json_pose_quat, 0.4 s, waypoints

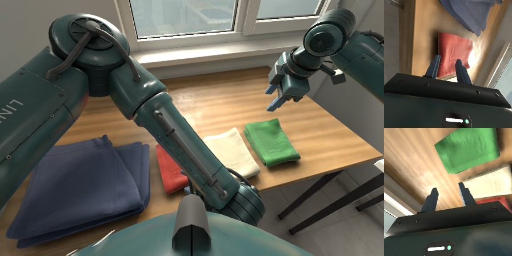R 510 -232 939, 35 6 -94, -93 10 -34, 50. L 317 11 818, 58 39 -71, 70 19 68, 38. Base. Head 0 46. Camera 110 -1 1229, 70 0 -72, 0 -100 0
{"right": {"position": [0.510, -0.232, 0.939], "rotation": [0.151, -0.663, 0.727, -0.096], "gripper": 0.050}, "left": {"position": [0.317, 0.011, 0.818], "rotation": [0.140, 0.529, 0.760, 0.352], "gripper": 0.038}, "base": [0.000, 0.000, 0.000], "head": [-0.001, 0.799]}

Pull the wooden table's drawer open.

{"right": {"position": [0.511, -0.232, 0.939]}, "left": {"position": [0.347, 0.030, 0.873], "rotation": [0.081, 0.592, 0.778, 0.193], "gripper": 0.039}}
